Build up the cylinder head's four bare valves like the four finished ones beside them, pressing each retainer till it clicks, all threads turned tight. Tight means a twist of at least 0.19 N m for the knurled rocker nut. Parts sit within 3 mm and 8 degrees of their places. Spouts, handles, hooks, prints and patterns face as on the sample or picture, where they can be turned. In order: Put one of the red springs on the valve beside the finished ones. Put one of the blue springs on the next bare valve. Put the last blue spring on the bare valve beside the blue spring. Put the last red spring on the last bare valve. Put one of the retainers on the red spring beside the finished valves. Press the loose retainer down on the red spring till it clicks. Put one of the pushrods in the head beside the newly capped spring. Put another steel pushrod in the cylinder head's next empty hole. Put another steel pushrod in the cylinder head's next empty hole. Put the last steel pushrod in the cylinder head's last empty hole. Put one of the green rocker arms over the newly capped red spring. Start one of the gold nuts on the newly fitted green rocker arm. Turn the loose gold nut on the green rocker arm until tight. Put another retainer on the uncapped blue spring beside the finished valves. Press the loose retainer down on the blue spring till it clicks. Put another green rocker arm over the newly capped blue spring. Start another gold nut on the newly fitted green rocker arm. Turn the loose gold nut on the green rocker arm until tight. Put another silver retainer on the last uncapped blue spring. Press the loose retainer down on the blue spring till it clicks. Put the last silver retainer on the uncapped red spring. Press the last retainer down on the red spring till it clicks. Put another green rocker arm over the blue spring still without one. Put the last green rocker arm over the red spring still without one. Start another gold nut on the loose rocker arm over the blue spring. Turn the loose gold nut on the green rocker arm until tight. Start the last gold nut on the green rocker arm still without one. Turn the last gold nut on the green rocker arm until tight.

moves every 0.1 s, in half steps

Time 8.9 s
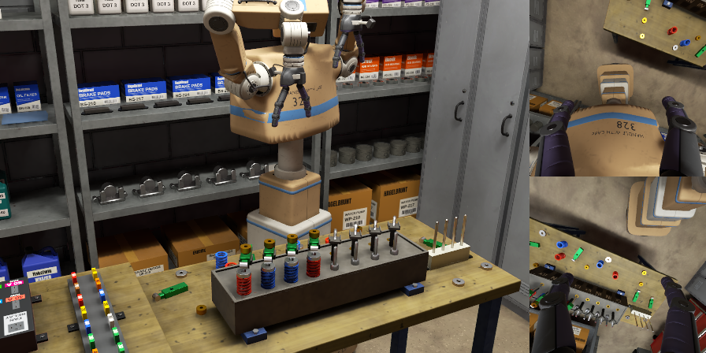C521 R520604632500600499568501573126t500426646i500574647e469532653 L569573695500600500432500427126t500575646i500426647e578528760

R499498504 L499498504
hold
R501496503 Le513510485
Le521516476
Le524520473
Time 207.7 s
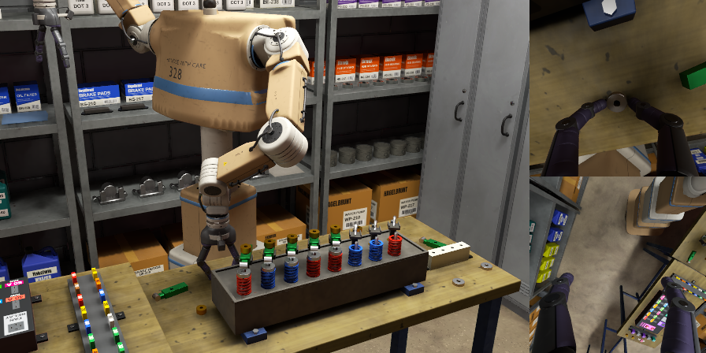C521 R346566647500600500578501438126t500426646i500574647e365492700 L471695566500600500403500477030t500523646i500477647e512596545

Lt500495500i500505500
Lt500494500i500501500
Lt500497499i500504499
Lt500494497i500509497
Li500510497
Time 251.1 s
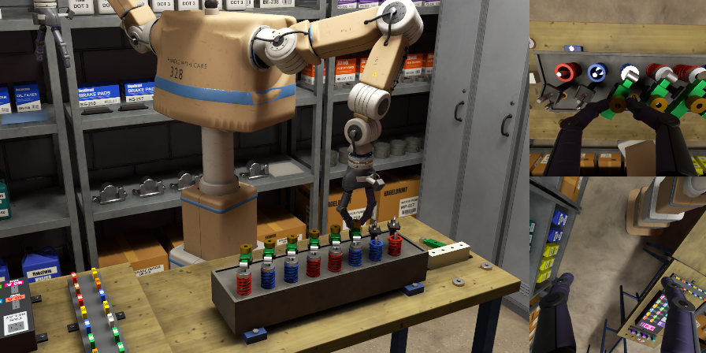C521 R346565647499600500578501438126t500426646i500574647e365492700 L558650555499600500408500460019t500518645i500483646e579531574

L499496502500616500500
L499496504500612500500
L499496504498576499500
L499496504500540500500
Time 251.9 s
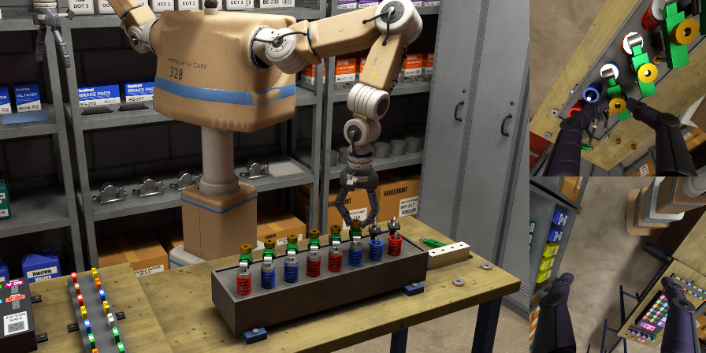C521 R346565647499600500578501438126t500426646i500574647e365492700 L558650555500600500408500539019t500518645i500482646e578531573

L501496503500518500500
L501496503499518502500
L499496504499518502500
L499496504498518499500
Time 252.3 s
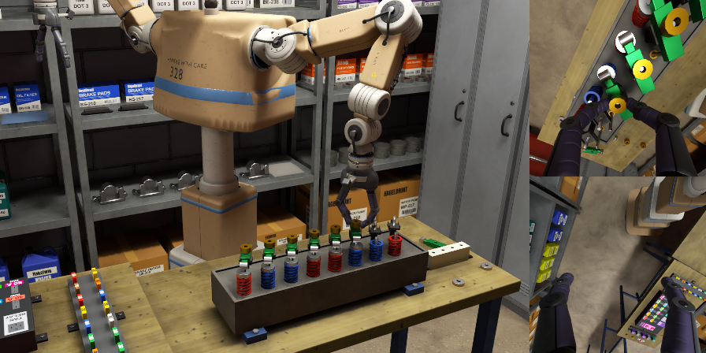C521 R346565647499600500578501438126t500426646i500574647e365492700 L558650555499600500414499551019t500518645i500483646e578530573

L501496503498516499500
L502494501500518500500e478480472
L501496503500516500500e459470450
L498498503500510500500
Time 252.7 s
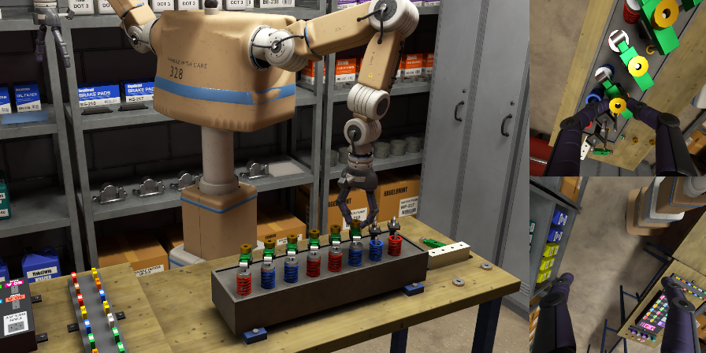C521 R346565647499600500578501438126t500426646i500574647e365492700 L558650555500600500420500561019t500518646i500483646e574527567

hold
hold
hold
L501496503500498500500t500491497i500514495
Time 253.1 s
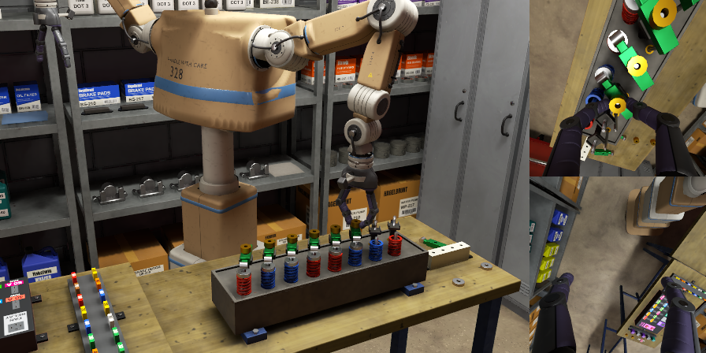C521 R346565647499600500578501438126t500426646i500574647e365492700 L558650555499600500421500561019t500518646i500483646e573527566

L501496503500496500500t500498499i500503499
L501496503500484500500t500501500i500499500
L499496504500464500500t500503500i500497500
L501498503500430500500t500503500i500497500
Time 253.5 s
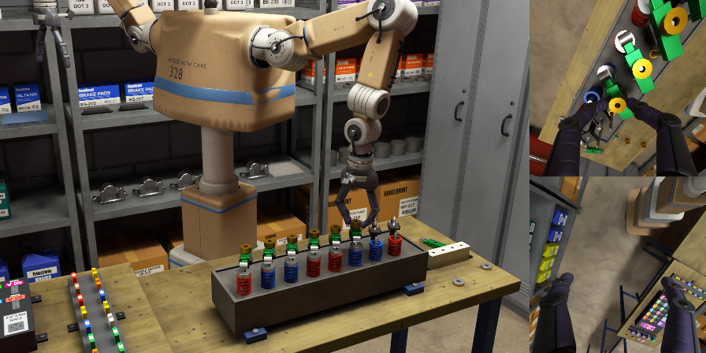C521 R346565647499600500578501438126t500426646i500574647e365492700 L558650555499600500410499544025t500521646i500480646e573526567

L501498503500398500500
L501498503500386500500
L499496504501382498500t500501500i500499500
L498496503501382498500t500501500i500499500
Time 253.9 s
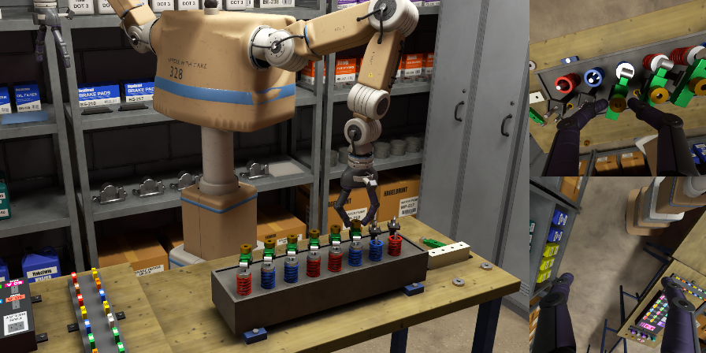C521 R346565647499600500578501438126t500426646i500574647e365492700 L558650555500600500407500463028t500523646i500478646e573527567

L499496502500380500500t500501500i500499500
L501498503500382500500t500501500i500499500
L501498503500382500500
L501498503500382500500
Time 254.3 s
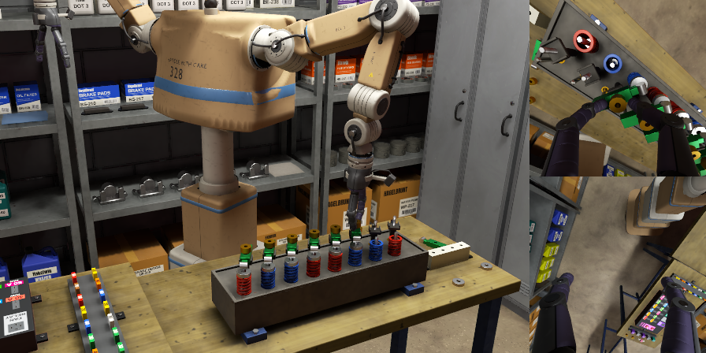C521 R346565647499600500578501438126t500426646i500574647e365492700 L558650555499600500470500405030t500524646i500477646e574527568

L501496503500382500500
L499496502500382500500
L498496503501380498500
L499498504501382498500
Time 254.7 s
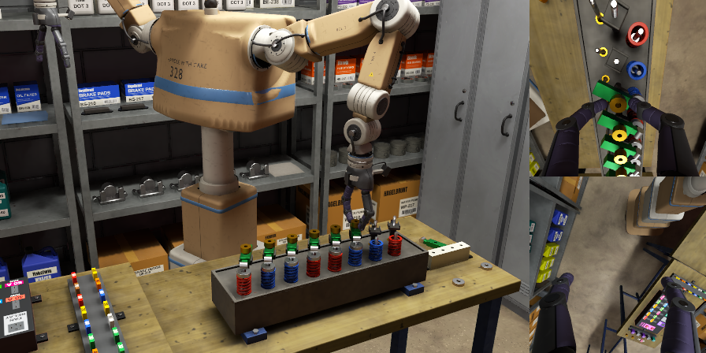C521 R346565647499600500578501438126t500426646i500574647e365492700 L558650555500600500554500416030t500524646i500477646e575528569

L499498502500380500500
L501498503500384500500e509506511
L501496503500380500500
L501496503500382500500
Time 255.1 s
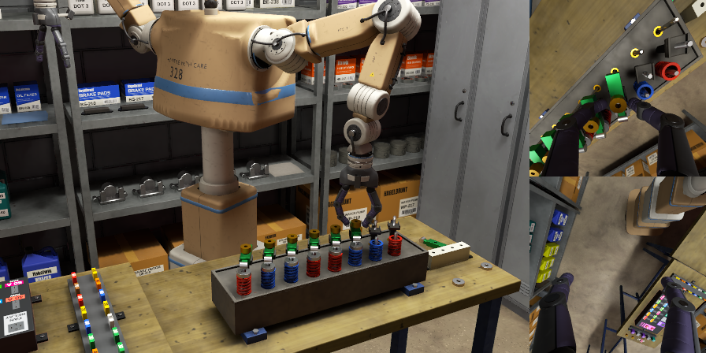C521 R346565647499600500578501438126t500426646i500574647e365492700 L558650555500600500599500486030t500524646i500477646e576529571

L501498503500380500500
L499498502500380500500
L499498502500380500500
L501496503500382500500
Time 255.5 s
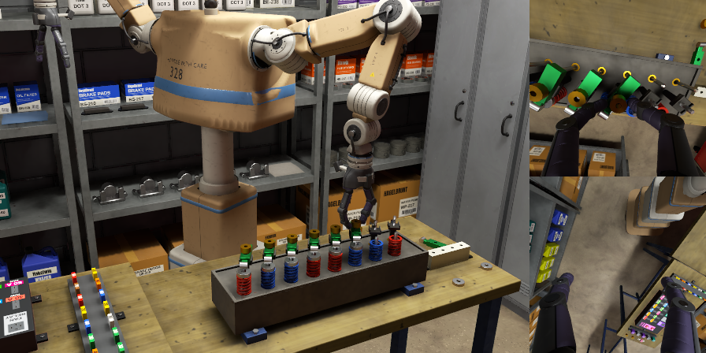C521 R346565647499600500578501438126t500426646i500574647e365492700 L558650555500600500573500568030t500524646i500477646e577530571

L501496503500384500500
L501496503500384500500
L501498503500382500500
L501498503500380500500e509508511
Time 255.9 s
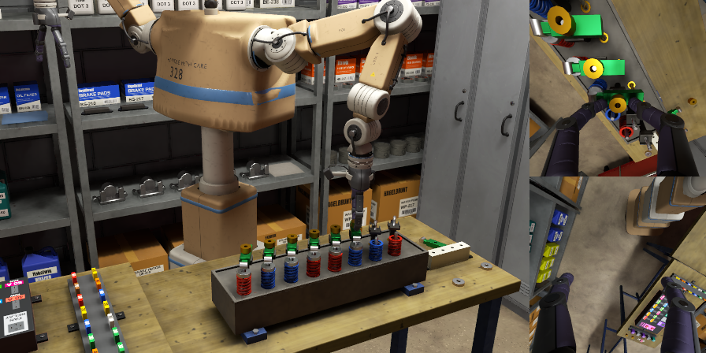C521 R346565647499600500578501438126t500426646i500574647e365492700 L558650555500600500495500600030t500524646i500477646e577530572

L499498502500390500500
L501496503500430500500
hold
hold
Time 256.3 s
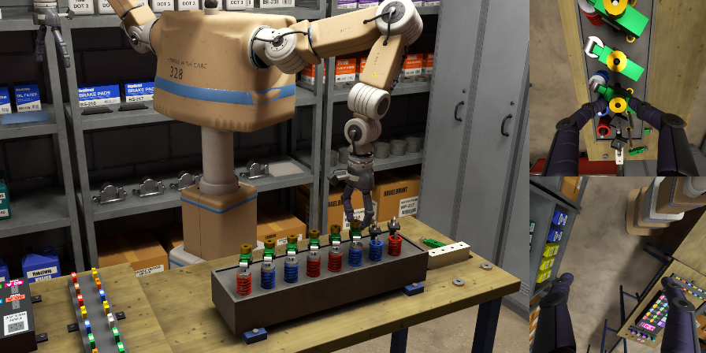C521 R346565647499600500578501438126t500426646i500574647e365492700 L558650555500600500455500589030t500524646i500477646e579531574

hold
L498498503t500495500i500505500
L498498503498502499500
L501498503498504499500t500495500i500505500
L501498503500508500500t500495500i500505500
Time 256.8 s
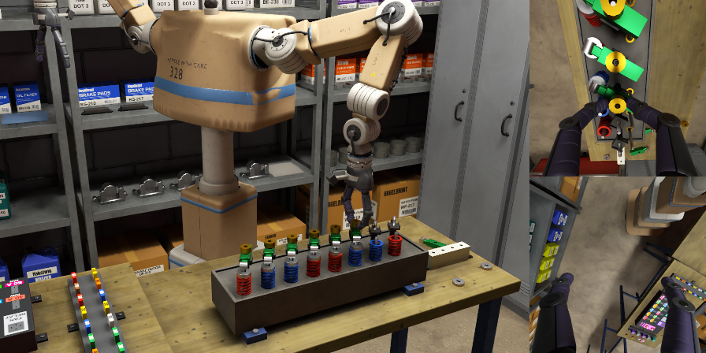C521 R346565647499600500578501438126t500426646i500574647e365492700 L558650555500600500457500590022t500519646i500481647e579531573

L501498503500524500500t500495498i500508497
L501498503500546500500t500490496i500516494
L501498503500576500500t500486494i500522490
L501496503500602500500t500486494
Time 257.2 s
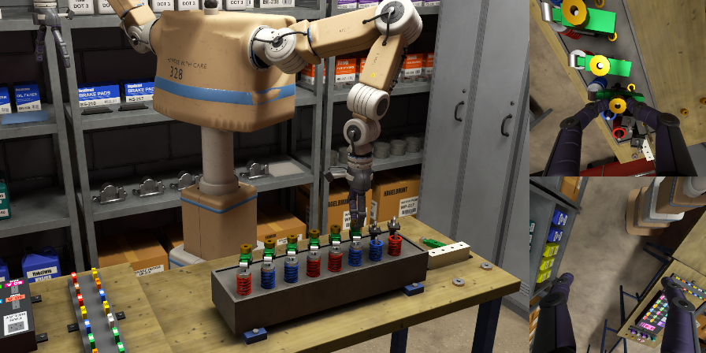C521 R346565647499600500578501438126t500426646i500574647e365492700 L558650555500600500498500600019t500518646i500482646e578531573

L499496502500614500500t500485494i500522491
L499496502500620500500
L499496502500616500500
L501496503500618500500
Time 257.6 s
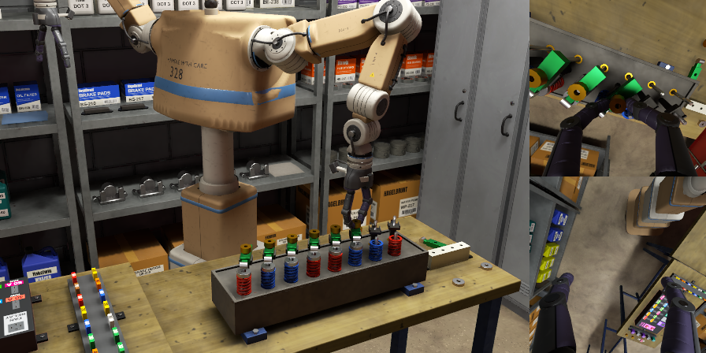C521 R346565647499600500578501438126t500426646i500574647e365492700 L558650555500600500575500566019t500518646i500483646e577530571

L501496503500618500500
L499496502500618500500e500498500
L499496502499618502500
L499496502499620502500
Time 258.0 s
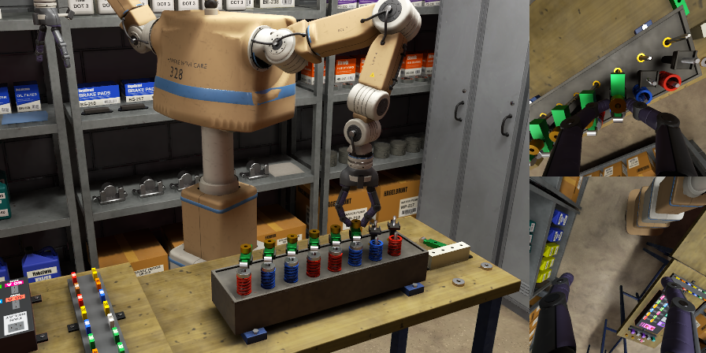C521 R346565647499600500578501438126t500426646i500574647e365492700 L558650555499600500599501485019t500518646i500483646e576529571

L498496503498618499500
L498496503498618499500
L498496503500618500500
L498496503500618500500
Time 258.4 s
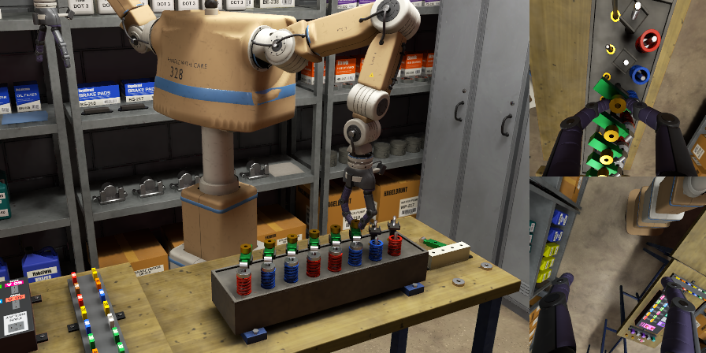C521 R346565646499600500578501438126t500426646i500574647e365492700 L558650555500600500552500415019t500518646i500483646e575528569

L498496503500620500500
L498496503500618500500
L498496503500616500500e500500500
L498496503500618500500
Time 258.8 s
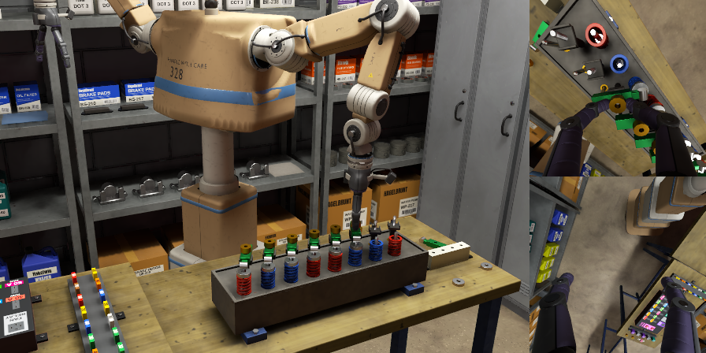C521 R346565647499600500578501438126t500426646i500574647e365492700 L558650555500600500470500405019t500518646i500483646e574528568

L499498504500618500500
L499496504499620502500
L499496504500620500500
L498498503500618500500
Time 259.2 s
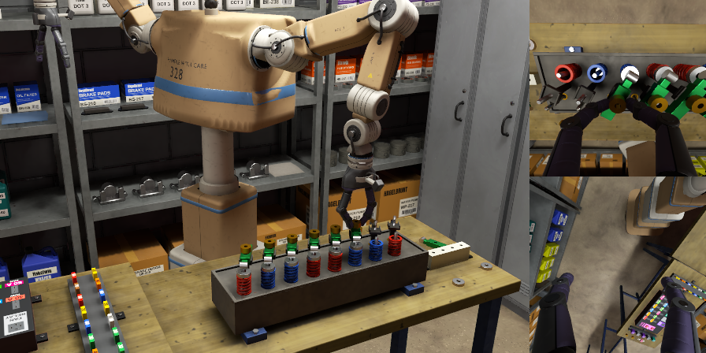C521 R346565647499600500578501438126t500426646i500574647e365492700 L558650555500600500407500462019t500518646i500482646e573527567

L499496504500618500500
L499496504500612500500
L501496503500582500500
L501496503500548500500
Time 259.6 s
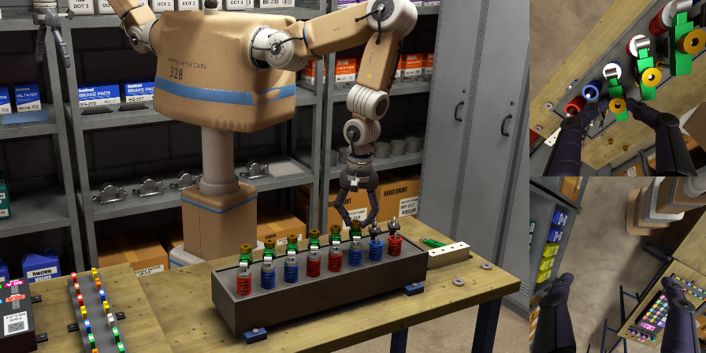C521 R346565647499600500578501438126t500426646i500574647e365492700 L558650554500600500405500530019t500518646i500482646e572527566

L499496504500530500500
L499496504500526500500
L501496503500526500500
L501496503500526500500
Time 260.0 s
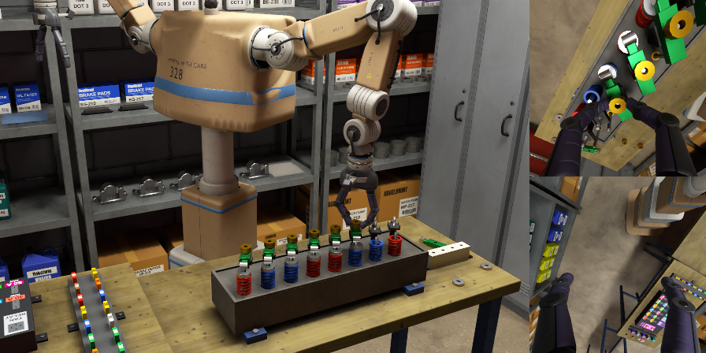C521 R346565647499600500578501438126t500426646i500574647e365492700 L558650555500600500412500548019t500518646i500482646e572526565

L501496503500526500500
L501496503500526500500e491494489
L501496503499522502500e469486467
L501496503500514500500
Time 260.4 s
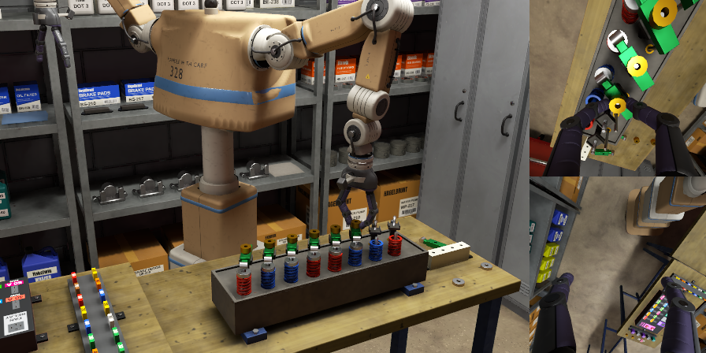C521 R346565647499600500578501438126t500426646i500574647e365492700 L558650555500600500422500562019t500518646i500482646e569525562

hold
hold
hold
hold
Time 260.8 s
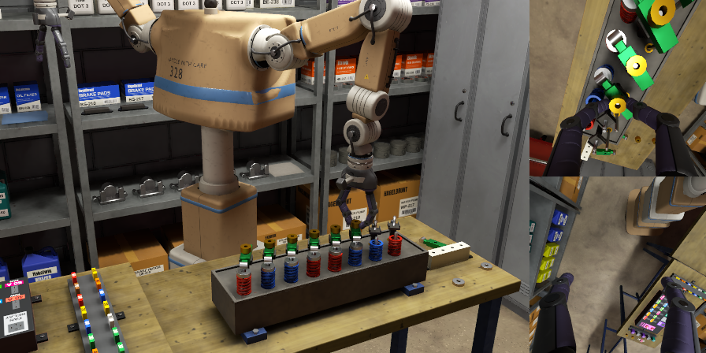C521 R346565647499600500578501438126t500426646i500574647e365492700 L558650555500600500422500563019t500518646i500483646e568525561

Le493498495
hold
hold
hold
Lt500489496i500516494
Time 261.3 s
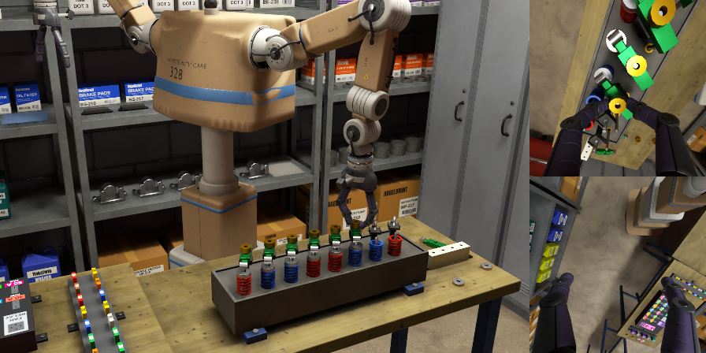C521 R346565647499600500578501438126t500426646i500574647e365492700 L558650554500600500422500563019t500518646i500482646e567525560

L501496503499496502500t500497499i500505499
L501496503499482502500t500501500i500499500
L501496503498464499500t500503500i500497500
L501496503500430500500t500504500i500496500
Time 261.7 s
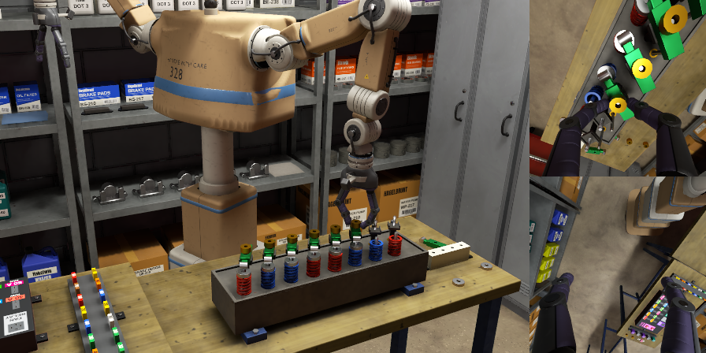C521 R346565647499600500578501438126t500426646i500574647e365492700 L558650554500600500411500546025t500521646i500480647e567524561

L501496503500400500500
L501498503500386500500t500501500
L499498504500380500500t500501500i500498500
L499498504500380500500
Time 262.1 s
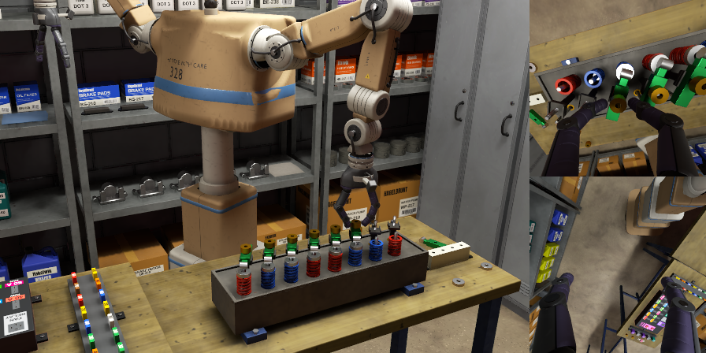C521 R346565647499600500578501438126t500426646i500574647e365492700 L558650555500600500406500465030t500523646i500477647e568525562

L499496504500382500500
L501496503500380500500
L499498502500382500500
L498498503500382500500
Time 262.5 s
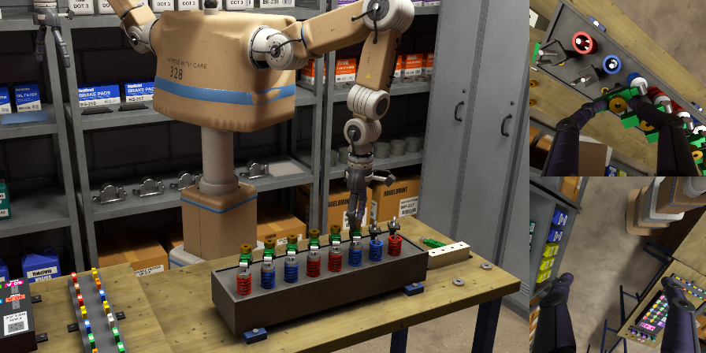C521 R346565647499600500578501438126t500426646i500574647e365492700 L558650555500600500466500406031t500524646i500476647e570525563

L499498504500380500500
L501496503500380500500
L501496503500382500500
L499498502500380500500
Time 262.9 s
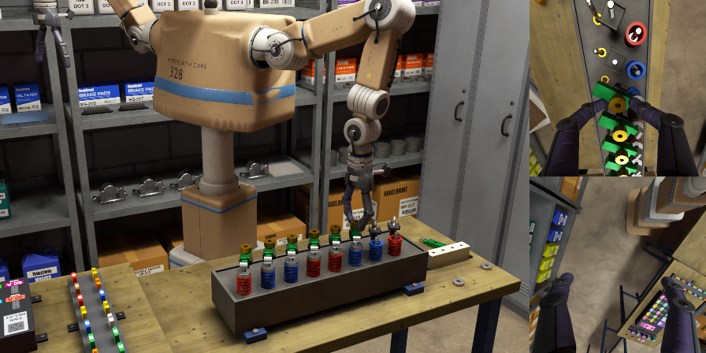C521 R346565647499600500578501438126t500426646i500574647e365492700 L558650555500600500551500414031t500524646i500476647e571525564

L501498503500380500500
L501496503500380500500
L499496502500378500500
L499498502500380500500
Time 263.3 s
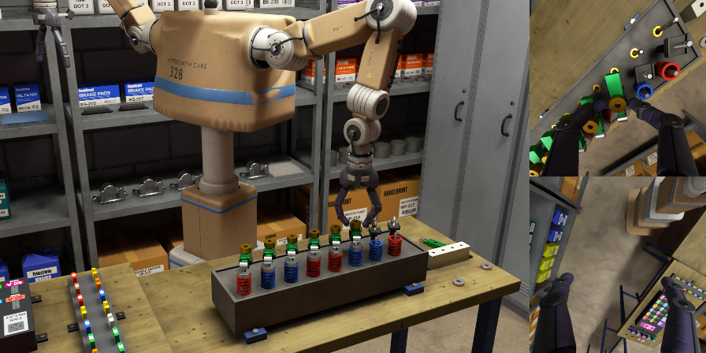C521 R346565647499600500578501438126t500426646i500574647e365492700 L558650555500600500599500485031t500524646i500476647e572526565

L501498503500382500500
L501498503500382500500
L501496503500380500500
L501496503500382500500
